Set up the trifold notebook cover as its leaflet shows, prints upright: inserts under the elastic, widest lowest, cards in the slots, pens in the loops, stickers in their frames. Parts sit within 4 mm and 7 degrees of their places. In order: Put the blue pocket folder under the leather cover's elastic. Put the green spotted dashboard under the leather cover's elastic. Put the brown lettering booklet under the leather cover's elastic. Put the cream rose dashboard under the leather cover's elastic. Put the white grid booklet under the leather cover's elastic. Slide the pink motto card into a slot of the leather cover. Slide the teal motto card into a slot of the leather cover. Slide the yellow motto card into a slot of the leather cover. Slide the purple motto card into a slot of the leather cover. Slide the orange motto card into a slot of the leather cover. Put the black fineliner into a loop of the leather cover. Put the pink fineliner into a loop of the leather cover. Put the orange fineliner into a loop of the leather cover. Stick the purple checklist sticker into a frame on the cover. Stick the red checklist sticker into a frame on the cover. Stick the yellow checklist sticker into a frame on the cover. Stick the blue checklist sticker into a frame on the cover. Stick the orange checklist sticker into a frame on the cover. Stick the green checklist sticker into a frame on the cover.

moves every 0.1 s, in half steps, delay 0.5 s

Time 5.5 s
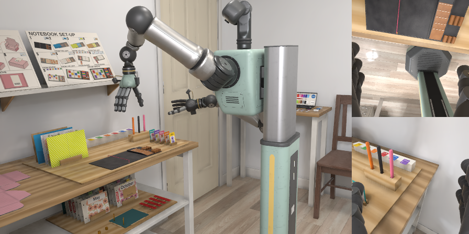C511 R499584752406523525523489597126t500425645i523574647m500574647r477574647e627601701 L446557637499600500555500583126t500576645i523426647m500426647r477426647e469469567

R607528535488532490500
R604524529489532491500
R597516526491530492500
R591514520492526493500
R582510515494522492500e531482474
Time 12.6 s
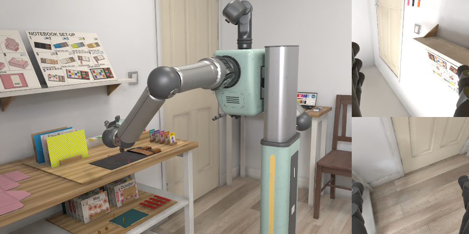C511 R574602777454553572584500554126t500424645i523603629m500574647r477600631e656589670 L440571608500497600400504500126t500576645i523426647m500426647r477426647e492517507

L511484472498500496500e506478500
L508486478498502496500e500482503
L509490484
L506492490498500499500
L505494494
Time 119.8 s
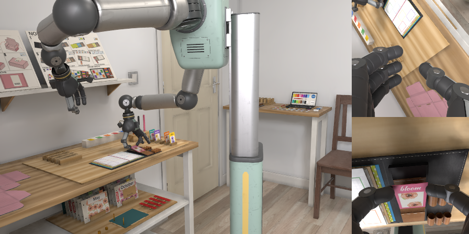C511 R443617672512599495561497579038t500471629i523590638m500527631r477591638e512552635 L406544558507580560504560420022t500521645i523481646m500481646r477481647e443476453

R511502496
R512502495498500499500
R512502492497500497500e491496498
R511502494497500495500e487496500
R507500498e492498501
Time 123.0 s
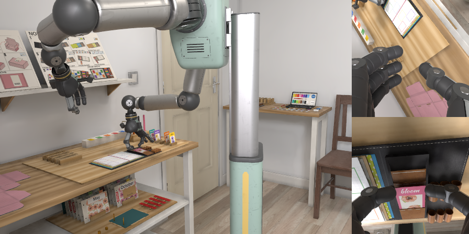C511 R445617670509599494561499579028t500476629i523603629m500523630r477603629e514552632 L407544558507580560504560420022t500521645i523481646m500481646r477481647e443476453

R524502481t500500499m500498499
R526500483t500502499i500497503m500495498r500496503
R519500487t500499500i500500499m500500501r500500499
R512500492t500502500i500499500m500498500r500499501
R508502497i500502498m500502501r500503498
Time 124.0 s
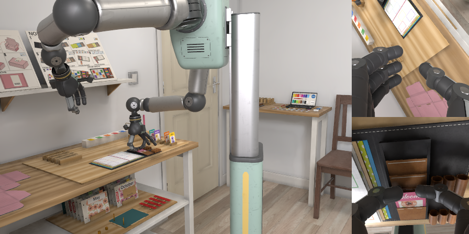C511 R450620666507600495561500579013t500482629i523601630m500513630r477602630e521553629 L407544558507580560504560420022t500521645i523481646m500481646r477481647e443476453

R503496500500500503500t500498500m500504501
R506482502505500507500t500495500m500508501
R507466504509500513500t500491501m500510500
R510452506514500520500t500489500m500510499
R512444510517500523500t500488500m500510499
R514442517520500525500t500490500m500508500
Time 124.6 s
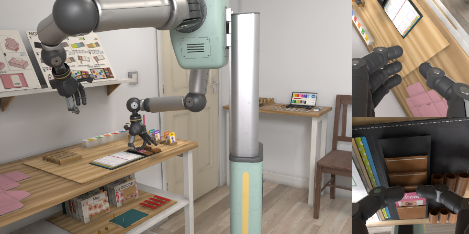C511 R451620666507600495561500579015t500483629i523603629m500515631r477603629e522553629 L407544558507580560504560420022t500521645i523481646m500481646r477481647e443476453

R515444526522500527500
R515450537523500528500
R516460548522500530500
R520476560519500530500e619448632
R522484569521500531500e615422645
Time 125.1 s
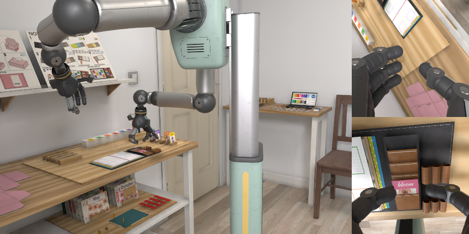C511 R453607669489599509562500579041t500470629i523603629m500529630r477603629e536554626 L407544558507580560504560420022t500521645i523481646m500481646r477481647e443476453

R523492578522500530500e596408636
R523496583522500530500
R523498589523500531500
R523500589525500529500e540458527
R525500590525500529500e531472511
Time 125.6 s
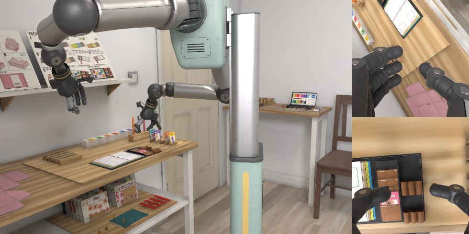C511 R456598682464589529562500579048t500466629i523603629m500532631r477603629e566543655 L407544558507580560504560420022t500521645i523481646m500481646r477481647e443476453

R526502589525502529500e521486497
R521502571520502523500
R515500550514500517500
R509500532509500511500
R507500519506502505500
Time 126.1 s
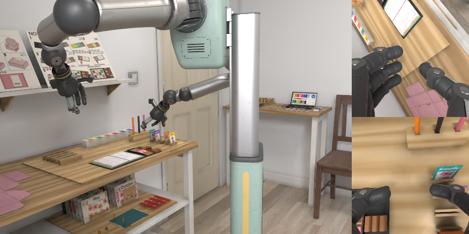C511 R461597706442568544561500579048t500466629i523603629m500532631r477603629e580527670 L407544558507580560504560420022t500521645i523481646m500481646r477481647e443476453

hold
R503498503
hold
hold
R497520503499500502500
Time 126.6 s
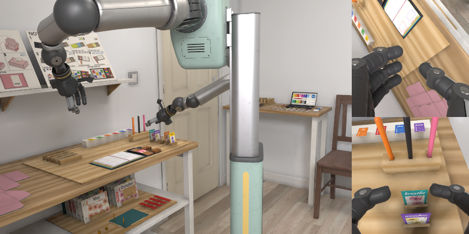C511 R465597719433553552561500579048t500466629i523603629m500532631r477603629e582527669 L407544558507580560504560420022t500521645i523481646m500481646r477481647e443476453

R495538506
R495538506
R497534503
R500526500
R503518500
R504510498
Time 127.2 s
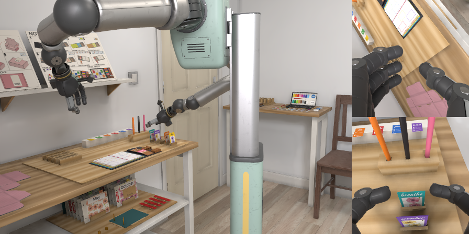C511 R464601720433553552561500579048t500466629i523603629m500532631r477603629e580529668 L407544558506580560504560420022t500521645i523481646m500481646r477481647e443476453

hold
R501498498
Rt500501500m500498500e498498506
Rt500504500m500495500
hold
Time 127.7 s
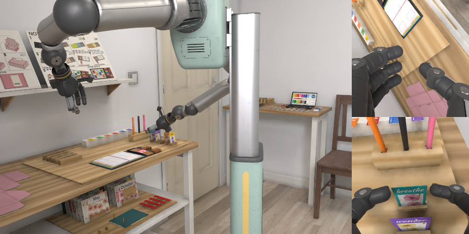C511 R464608721433553552561500579048t500466629i523603629m500532631r477603629e577532666 L407544558506580560504560420022t500521645i523481646m500481646r477481647e443476453

Rm500495500
Rt500505500
Rt500503499i500499501m500498499
Rt500503499i500495505m500497499r500497503
Ri500494505r500495504
Rt500503499i500494505m500496499r500494505
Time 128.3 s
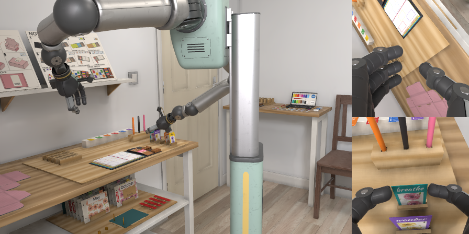C511 R464608720433553552561500579041t500469629i523603629m500527631r477603629e577532667 L407544558507580560504560420022t500521645i523481646m500481646r477481647e443476453

Ri500495504m500497499
Ri500495504r500495504
hold
Ri500498501e499516470
Re499532441
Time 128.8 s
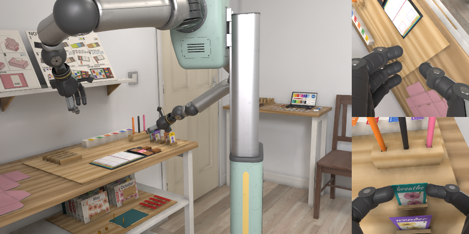C511 R464608720433553552561500579038t500471629i523597634m500526630r477598633e577532667 L407544558507580560504560420022t500521645i523481646m500481646r477481647e443476453

Re492538430
Ri500498501e486536427
Re479536426
R503500503e474534430
Re468530430
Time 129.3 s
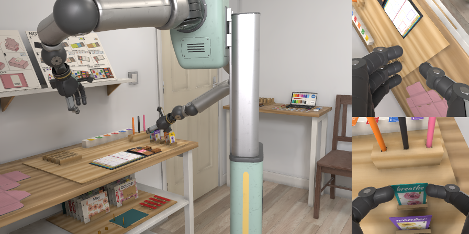C511 R464608720433553552561501579038t500471629i523592637m500526630r477593637e577535660 L407544558507580560504560420022t500521645i523481646m500481646r477481647e443476453

Re461528432
Re457526436
R503500500e453524441
Re448522441
Re442518447
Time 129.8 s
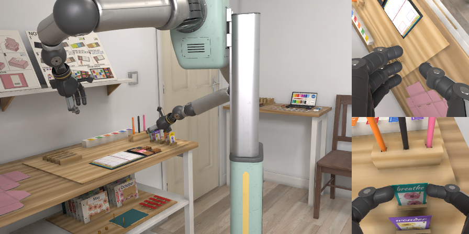C511 R464608720433553552561501579038t500471629i523591638m500526630r477593637e571544641 L407544558507580560504560420022t500521645i523481646m500481646r477481647e443476453

Re440514450
R503498500502500501500e456508465
R504496498505500504500
R504486498
R502474501
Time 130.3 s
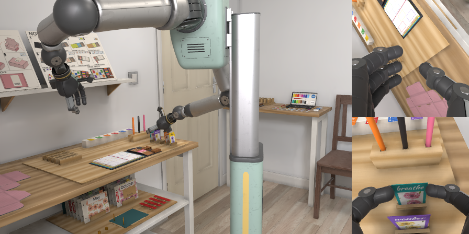C511 R464608720433553552561501579038t500471629i523591638m500526630r477593637e558550624 L407544558507580560504560420022t500521645i523481646m500481646r477481647e443476453

R496458499495500496500
R488448492491500489500
R482446484487500484500
R480450477483500480500
R480458472480500475500
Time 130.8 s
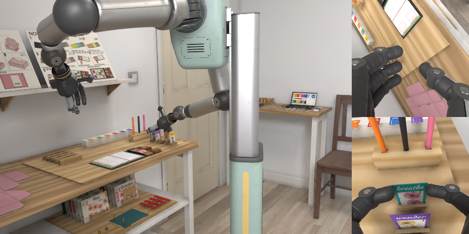C511 R464605720432550553561500579038t500471629i523591638m500526630r477593637e553551619 L407544558507580560504560420022t500521645i523481646m500481646r477481647e443476453

R479468466478500473500
R482482463477500472500
R482494460475500471500m500496499
R479500458477500472500t500504499i500498501m500495499r500499501
R479508458477500472500i500496502r500498501
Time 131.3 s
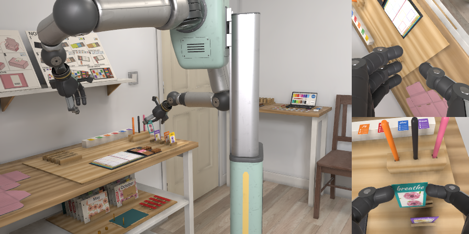C511 R459592715442568545562500579038t500471629i523591638m500526630r477593637e550552620 L407544558507580560504560420022t500521645i523481646m500481646r477481647e443476453

R475518455477498469500i500496503
R472528452477498469500i500497502m500494498r500499500
R472536452477500472500r500497502
R471538454477500472500i500498501r500495503
R468542451475500471500
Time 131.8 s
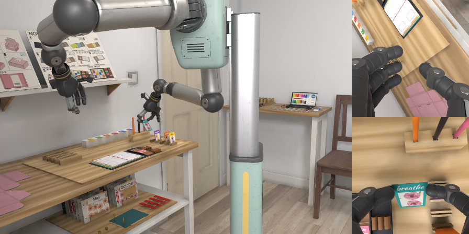C511 R454591704463588529562501578038t500471629i523589639m500527631r477593637e537554625 L407544558507580560504560420022t500521645i523481646m500481646r477481647e443476453

R468546451477500472500
R468546451477500472500r500498501
R468546451477498472500t500502499i500501500m500496499r500499500
R474538459481500476500i500502499r500502499
R481528470486500483500i500503498r500504498
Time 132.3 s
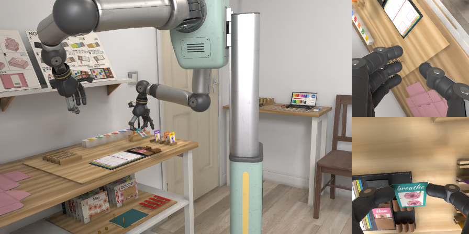C511 R446601690489599508562500579038t500471629i523586641m500527631r477587640e523553632 L407544558506580560504560420022t500521645i523481646m500481646r477481647e443476453

R489518480491500489500i500503498m500496498r500504498
R493510486495500493500i500503498
R498504493495500496500
hold
hold
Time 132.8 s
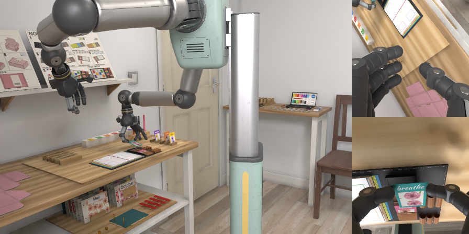C511 R439613678513599490562500579038t500471629i523587640m500527631r477588640e508550638 L406544558507580560504560420022t500521645i523481646m500481646r477481647e443476453

R510502495508500507500
R516504487512498510500
R515506489509498508500
R505506497
R502508501
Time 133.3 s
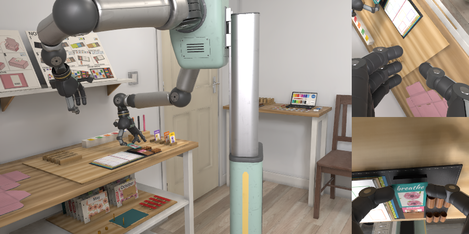C511 R438614676517598486562500579038t500471629i523590639m500527631r477589639e505549639 L407544558506580560504560420022t500521645i523481646m500481646r477481647e444476453

R499506502
R504504501
R508500499
R508498494
R505498491
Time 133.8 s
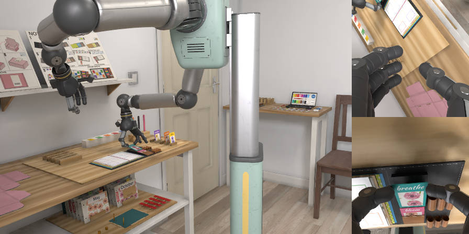C511 R440616675512599493561499579038t500471629i523590639m500527631r477589639e512551637 L407544558506580560504560420022t500521645i523481646m500481646r477481647e443476453

R508502494
R510504498
R511502496
R511502494
R512502492498500496500
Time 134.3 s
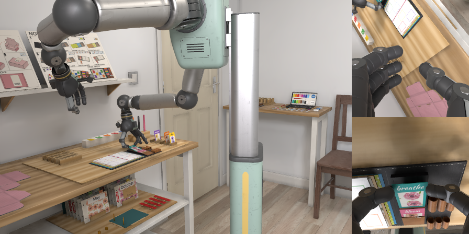C511 R440617674512599493561499579038t500471629i523590639m500527631r477589639e513551636 L407544558506580560504560420022t500521645i523481646m500481646r477481647e443476453

R511502494497500495500
R508502497
hold
hold
R502498501
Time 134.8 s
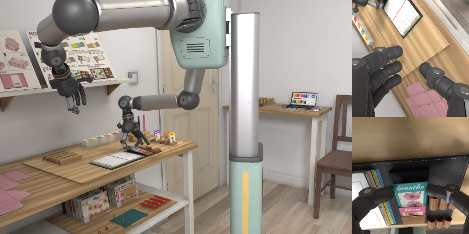C511 R443618672513599492561498579038t500471629i523590639m500527631r477589639e514552635 L407544558507580560504560420022t500521645i523481646m500481646r477481647e443476453

R503498500
R507500498497500497500
R511502494495500496500t500502499m500497499r500501499
Rt500501500m500499500
R504500498t500499500m500501500r500499500
Rr500500501
